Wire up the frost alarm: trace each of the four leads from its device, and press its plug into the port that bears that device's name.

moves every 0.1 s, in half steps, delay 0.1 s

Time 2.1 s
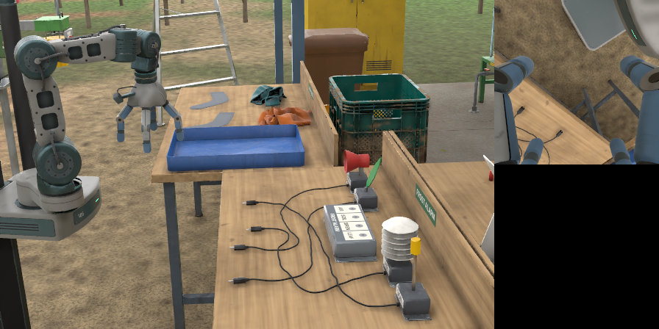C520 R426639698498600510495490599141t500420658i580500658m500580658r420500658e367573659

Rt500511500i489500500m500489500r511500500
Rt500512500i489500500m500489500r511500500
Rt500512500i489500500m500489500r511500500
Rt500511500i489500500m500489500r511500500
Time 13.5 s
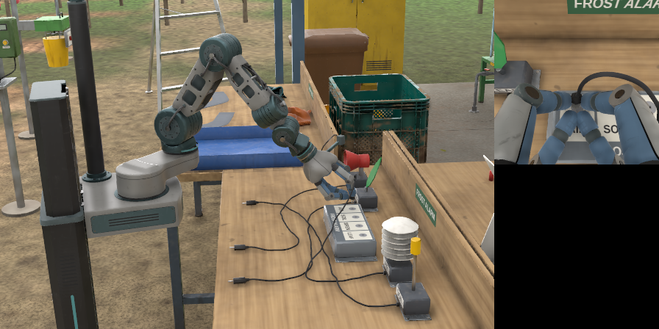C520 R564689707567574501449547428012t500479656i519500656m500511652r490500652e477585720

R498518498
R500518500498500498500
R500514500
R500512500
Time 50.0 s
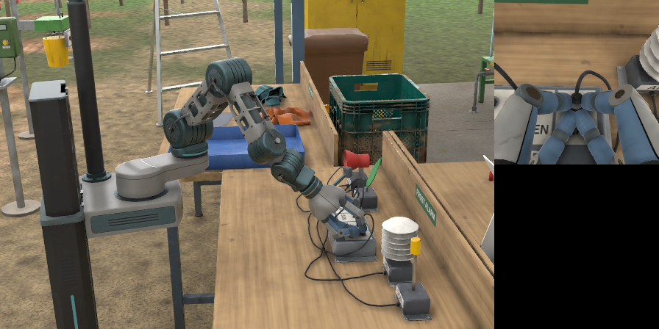C520 R565697662570571501451549428007t500481655i519500656m500508651r490500652e483597688

hold
R500510500
R498504500
R500498500
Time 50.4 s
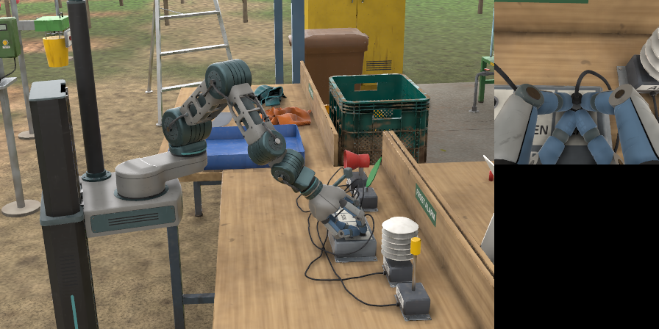C520 R565697662570571501451549428007t500481655i519500656m500508651r490500652e483598689

R500494500
R500492500
Rt500518491i470500481m500483488r519500487
Rt500520489i467500478m500480485r522500484
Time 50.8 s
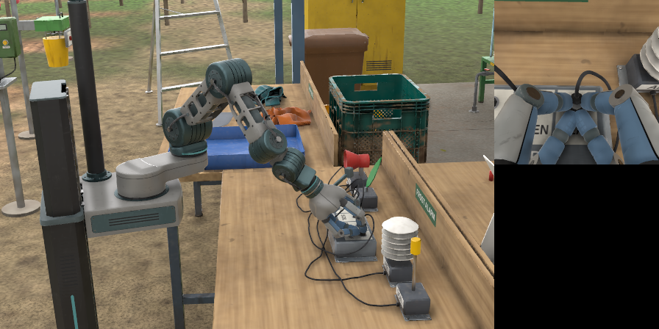C520 R565697662569573501450548428007t500481655i519500656m500508651r490500652e483597690

hold
R500500500500500500500
hold
R498498500
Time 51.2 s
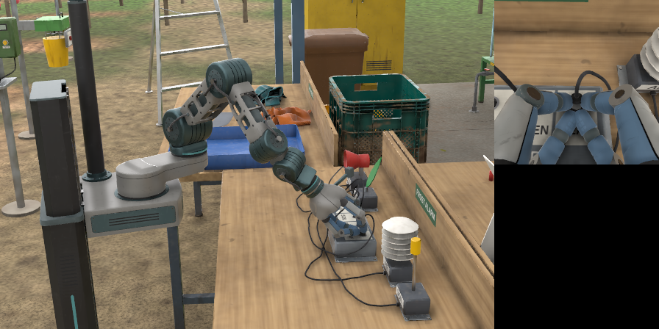C520 R565697662569573501450548428007t500481656i519500656m500508651r490500652e483597690

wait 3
R500500500
hold
Rm500481485r521500484
R500498500t500513494i477500487m500488491r513500491
R498496500t500503498i494500497m500499498r501500498
R498492500500500498500t500498500i502500500m500504500r496500500
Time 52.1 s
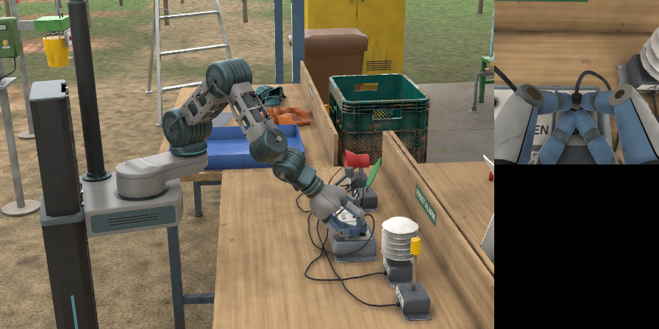C520 R565697662569573501450548428008t500481656i519500656m500508651r490500652e483597690

Rt500497500i503500500m500506501r494500501
Rt500494500i506500500m500511502r490500502
R500498500t500493500i507500500m500514503r488500503
Rt500492501i507500500m500513504r488500504
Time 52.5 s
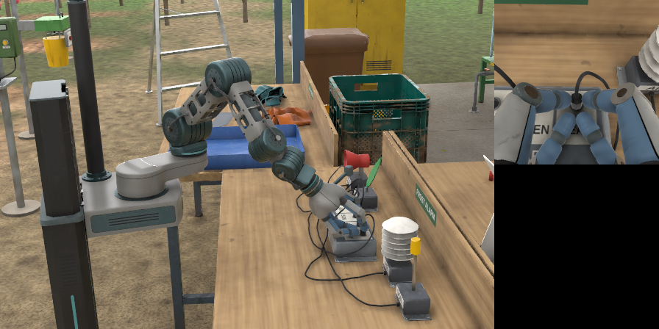C520 R565695662569572501451548428018t500477656i523500657m500514652r484500653e483596690

Rt500497501i503500501m500510504r491500503
Rm500507503r492500503
R498502500m500507504r491500504
R496500500m500507503r491500504
